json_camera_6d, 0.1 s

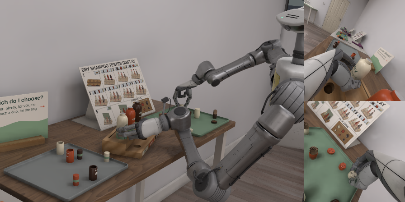R 160 21 2165, -8 96 28, -96 -15 25, 19, tips 16 33 134, 26 69 135, 7 67 135, -11 44 66. L -112 114 1603, -86 18 47, 43 -23 87, 38, tips 14 -24 134, 25 -78 136, 7 -78 135, -11 -44 65. Base. Camera 1497, 7 -96 -28
{"right": {"position": [0.160, 0.021, 2.165], "rotation": [-0.280, 0.252, -0.926, -0.957, -0.152, 0.248], "gripper": 0.019, "thumb": [0.016, 0.033, 0.134], "index": [0.026, 0.069, 0.135], "middle": [0.007, 0.067, 0.135], "ring": [-0.011, 0.044, 0.066]}, "left": {"position": [-0.112, 0.114, 1.603], "rotation": [-0.267, -0.957, -0.117, 0.432, -0.227, 0.873], "gripper": 0.038, "thumb": [0.014, -0.024, 0.134], "index": [0.025, -0.078, 0.136], "middle": [0.007, -0.078, 0.135], "ring": [-0.011, -0.044, 0.065]}, "base": [0.000, 0.000, 0.000]}

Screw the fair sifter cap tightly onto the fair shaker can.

{"right": {"position": [0.144, 0.006, 2.121], "rotation": [-0.153, 0.269, -0.951, -0.985, -0.117, 0.125], "gripper": 0.004, "thumb": [0.017, 0.048, 0.130], "index": [0.025, 0.060, 0.133], "middle": [0.007, 0.059, 0.132], "ring": [-0.011, 0.045, 0.063]}, "left": {"position": [-0.112, 0.114, 1.603], "rotation": [-0.267, -0.957, -0.117, 0.432, -0.228, 0.873], "gripper": 0.023, "thumb": [0.015, -0.040, 0.131], "index": [0.024, -0.069, 0.134], "middle": [0.007, -0.070, 0.133], "ring": [-0.011, -0.045, 0.063]}, "base": [0.000, 0.000, 0.000]}
